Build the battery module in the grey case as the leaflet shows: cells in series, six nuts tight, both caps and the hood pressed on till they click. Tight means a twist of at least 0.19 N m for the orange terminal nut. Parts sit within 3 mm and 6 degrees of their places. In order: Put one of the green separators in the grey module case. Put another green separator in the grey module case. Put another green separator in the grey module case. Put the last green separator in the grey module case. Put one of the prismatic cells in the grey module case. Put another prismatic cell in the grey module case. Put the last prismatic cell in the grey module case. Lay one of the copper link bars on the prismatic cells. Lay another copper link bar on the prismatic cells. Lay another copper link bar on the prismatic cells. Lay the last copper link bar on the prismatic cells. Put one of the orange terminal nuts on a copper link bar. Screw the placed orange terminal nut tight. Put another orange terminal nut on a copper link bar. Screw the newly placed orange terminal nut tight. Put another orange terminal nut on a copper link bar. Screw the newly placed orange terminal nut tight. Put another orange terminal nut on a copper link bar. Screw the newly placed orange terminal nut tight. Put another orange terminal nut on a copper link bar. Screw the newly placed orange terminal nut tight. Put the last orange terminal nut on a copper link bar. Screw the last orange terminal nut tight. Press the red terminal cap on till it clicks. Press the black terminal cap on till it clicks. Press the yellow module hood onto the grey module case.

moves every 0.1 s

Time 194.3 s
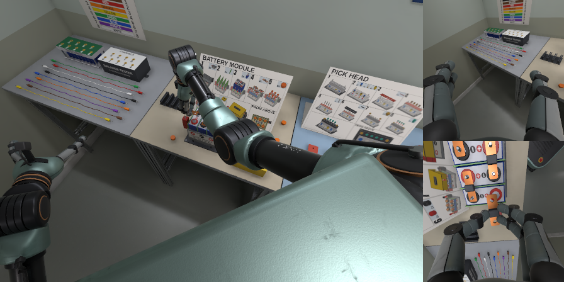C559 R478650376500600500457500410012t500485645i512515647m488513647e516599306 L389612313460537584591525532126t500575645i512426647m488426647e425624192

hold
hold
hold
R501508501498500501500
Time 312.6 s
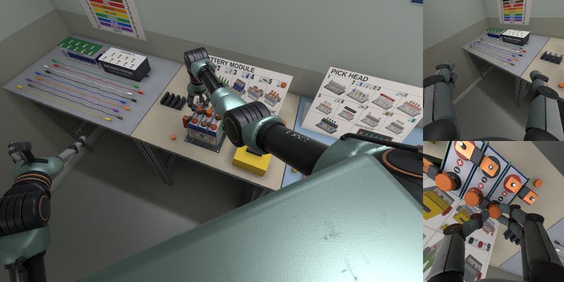C559 R488658387500600500401500485015t500484645i512517647m488515646e522594315 L389612313460537584591525532126t500575645i512426647m488426647e425624193

R500499498500560500500
R500499498500559500500
R500498498500560500500
R499499498500559500500
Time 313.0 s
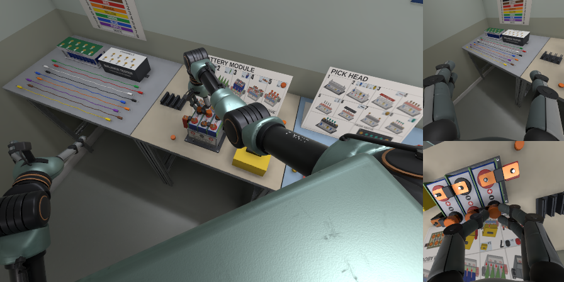C559 R487658387500600500425500566015t500484645i512516647m488515646e522594315 L389612313460537584591525532126t500575645i512426647m488426647e425624193

R499499499500558500500
R499499499501558500500
R499498499501560500500
R499499500500560500500
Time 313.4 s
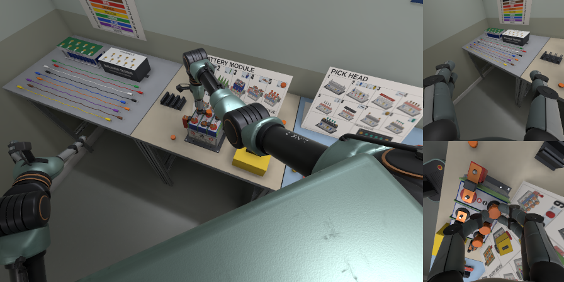C559 R487658387500600500499500600015t500484645i512516647m488515646e522594315 L388612313460537584591525532126t500575645i512426647m488426647e425624193

R499499500500559500500
R500498500501560500500
R500499501501561500500
R500499501500560500500
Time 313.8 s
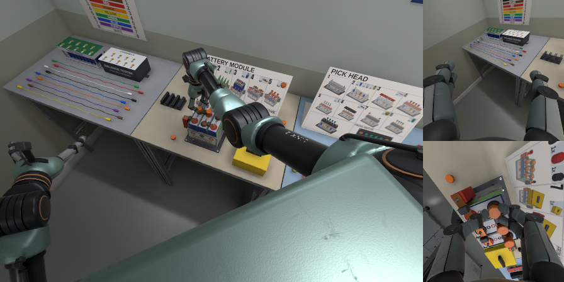C559 R487658387500600500575500566015t500484645i512516647m488515646e522594315 L389612313460537584591525532126t500575645i512426647m488426647e425624193

R500499501500560500500
R501499501501559500500
R501499501501559500500
R501499501500559500500
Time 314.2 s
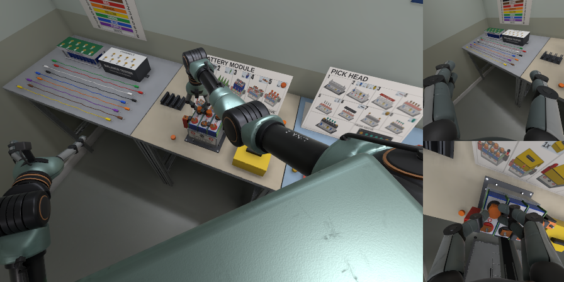C559 R487658387500600500599500487015t500484645i512516647m488515646e522593316 L389612313460537584591525532126t500575645i512426647m488426647e425624193

R502499501500559500500
R502499501500554500500t500508497i500493497m500495498
R502498500501517500500t500503499i500497499m500498499
R502498499501472500500t500499500i500501500m500501500
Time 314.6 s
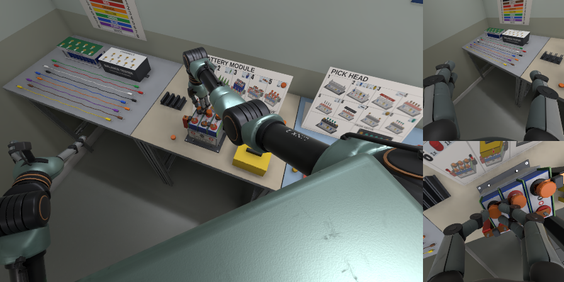C559 R487658387500600500573500431015t500484645i512517647m488515646e522593316 L389612313460537584591525532126t500575645i512426647m488426647e425624193

R501497499500447500500t500498500i500502500m500502500
R501495499500441500500t500497500i500503500m500503500
R502496498500441500500t500496500i500503500m500503500
R502498497500440500500
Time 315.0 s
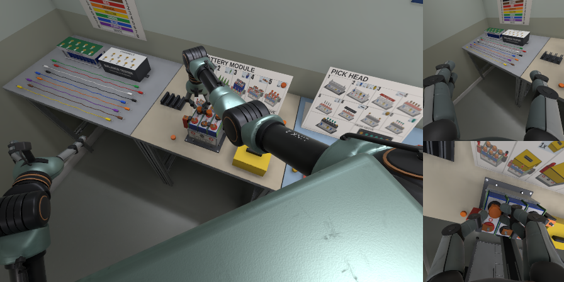C559 R487657387500600500600500504021t500481645i512520647m488518646e522593316 L389612313460537584591525532126t500575645i512426647m488426647e425624193

R501499498500441500500m500502500
R501499498500440500500t500499500
R502499498500441500500t500499500m500501500
R502499498500442500500
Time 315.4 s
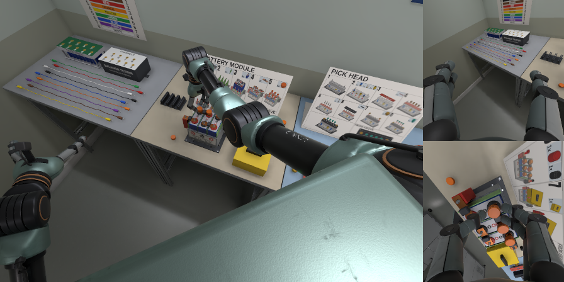C559 R487657387501600500562500578025t500479645i512521647m488520646e522594315 L389612313460537584591525532126t500575645i512426647m488426647e425624193

R502499499500441500500
R502499499500441501500
R502499499500441501500
R502498499500440500500
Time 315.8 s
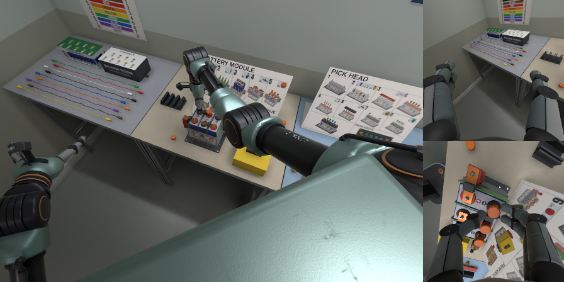C559 R487657387500600500483500598025t500478646i512521647m488520647e522594315 L389612313460537584591525532126t500575645i512426647m488426647e425624193

R501499499500440500500
R501499499500441500500
R502499499500440500500
R502498499500440500500
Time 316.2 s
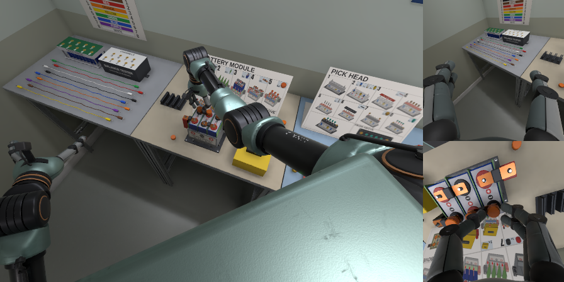C559 R487657387500600500414500551025t500478646i512521647m488520647e522594315 L389612313460537584591525532126t500575645i512426647m488426647e425624193

R501499499500441500500
R501499500500441500500
R501499500500441500500
R501498500500441500500
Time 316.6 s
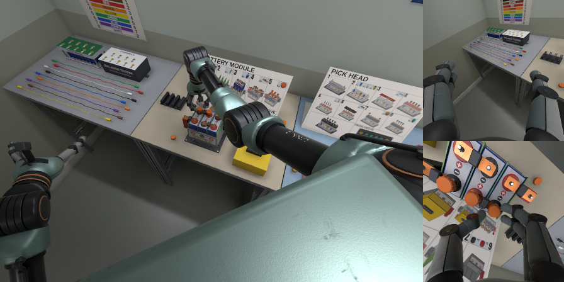C559 R487657387500600500405500469025t500478646i512521647m488520647e522594315 L389612313460537584591525532126t500575645i512426647m488426647e425624193

R500499499500441500500
R500500499500441501500
R500502499500441501500t500502500i500497500m500499500
R501502499500441500500t500505500i500494500m500495500
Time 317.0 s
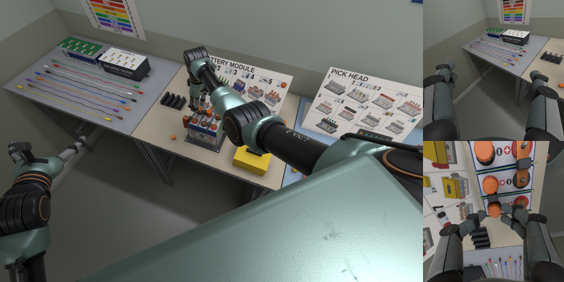C559 R487658388499600500462500408025t500478645i512521647m488520647e522593316 L389612313460537584591525532126t500575645i512426647m488426647e425624193

R500501498500442500500t500505500
R500499498500455500500t500505500i500494499m500495500
R501499499500478500500t500505500i500499499m500501500
Rt500503498i500496498m500498499
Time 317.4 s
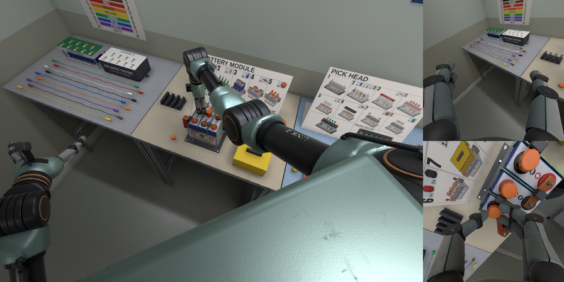C559 R487658388500600499521499402017t500483646i512517647m488516647e522592316 L389612313460537584591525532126t500575645i512426647m488426647e425624193

Rt500506497i500493497m500496498
Rt500509496i500489497m500492497
R501499499501507500500i500490497
R502499499501527500500t500508497
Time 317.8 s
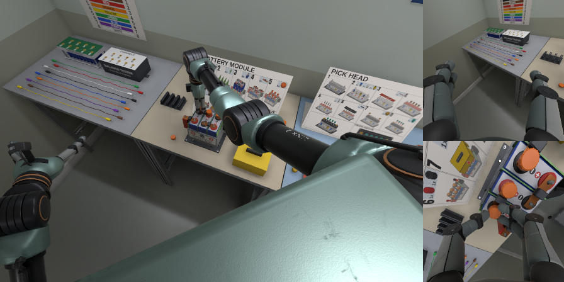C559 R487658388500600500514500401015t500484645i512516647m488516646e522593316 L389612313460537584591525532126t500575645i512426647m488426647e425624193

R502499499500546500500
R502499499500555500500m500494498
R502499499500557500500
R502499498500557500500
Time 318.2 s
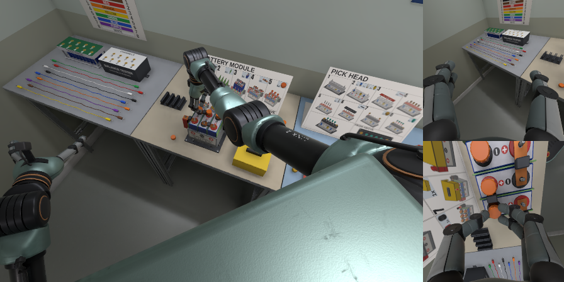C559 R487658388500600500441500419014t500484645i512516647m488515646e522593316 L389612313460537584591525532126t500575645i512426647m488426647e425624193

R501499498500556500500
R501499498500557500500
R501499498500556500500
R501499498500557500500
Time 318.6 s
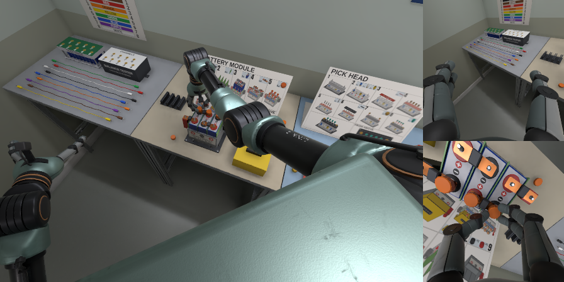C559 R487658387500600500401500488014t500484645i512516647m488515646e522594316 L389612313460537584591525532126t500575645i512426647m488426647e425624193

R501499498500557500500
R500499498500557500500
R500499499500556500500
R500499499501556500500
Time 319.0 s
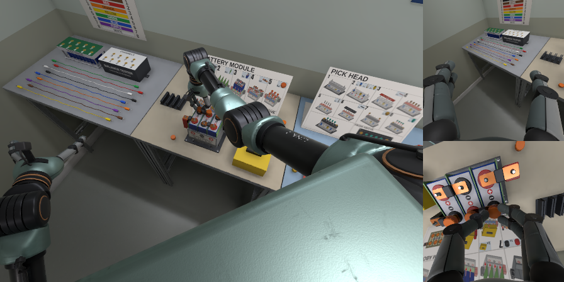C559 R487658387500600500424500565014t500484645i512515647m488514646e522594315 L389612313460537584591525532126t500575645i512426647m488426647e425624193

R500499499501557500500
R500499499500557500500
R500499499500557500500
R500500499500556500500
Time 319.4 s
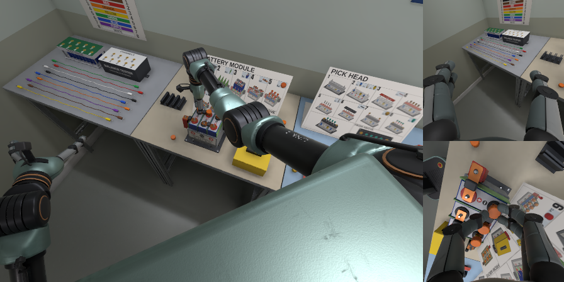C559 R487658387501600500494500600014t500484645i512515647m488514646e522594315 L389612313460537584591525532126t500575645i512426647m488426647e425624193

R500500499501557500500t500506498i500495499m500498500
R500499499501558500500
R500499499500551500500
R501500500500529500500t500505498i500497498
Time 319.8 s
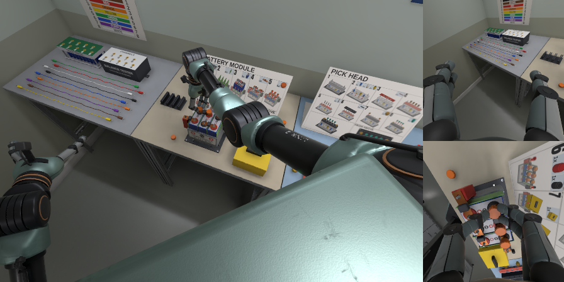C559 R487658387500600500564500577013t500485645i512513647m488516647e522593316 L389612313460537584591525532126t500575645i512426647m488426647e425624193

hold
hold
Rt500503499i500500501
R502501498500495500500t500502499i500500501m500497499
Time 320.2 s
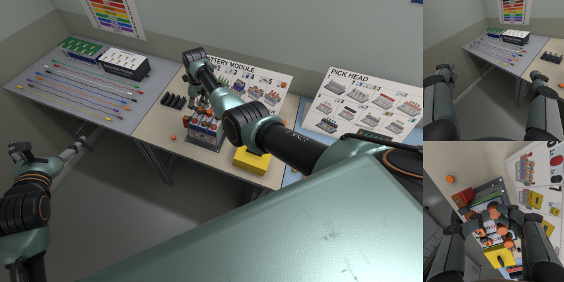C559 R487658387500600500566500575012t500485644i512513646m488516647e522593316 L389612313460537584591525532126t500575645i512426647m488426647e425624193

R502500498500481500500t500501500i500499500m500499500
R502500498500468500500t500499500i500501499m500501500
R502498499500462500500t500497500i500502499m500503500
R502497499500460500500t500496500i500504500m500505500
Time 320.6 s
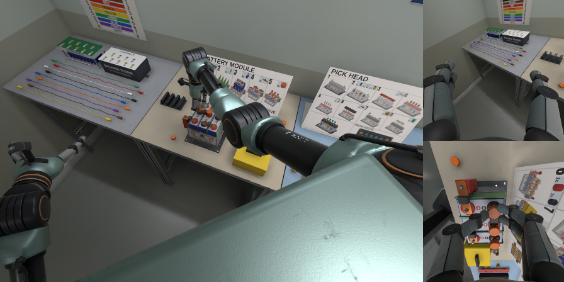C559 R487658387500600500528500596016t500483644i512514645m488517647e522594315 L389612313460537584591525532126t500575645i512426647m488426647e425624193

R502499499500460500500
R502502498500460500500i500504500
R502504498500461500500t500498501i500504501
R502504499500466500500t500503501i500497501m500495500
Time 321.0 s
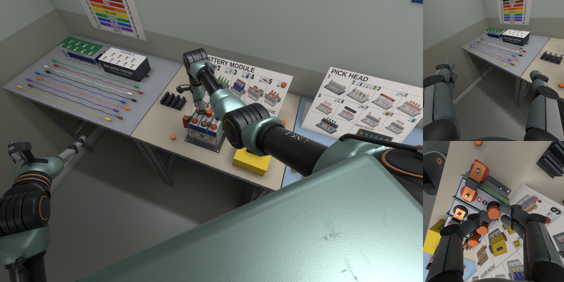C559 R487659387500600500472500596023t500480645i512519646m488520647e522594315 L389612313460537584591525532126t500575645i512426647m488426647e425624193

R501502499500480500500i500497501
Rt500504500i500496500m500495500
R501499499t500499500i500499500m500495500
Rt500503499i500498499m500498499
Rt500516493i500488495m500489495
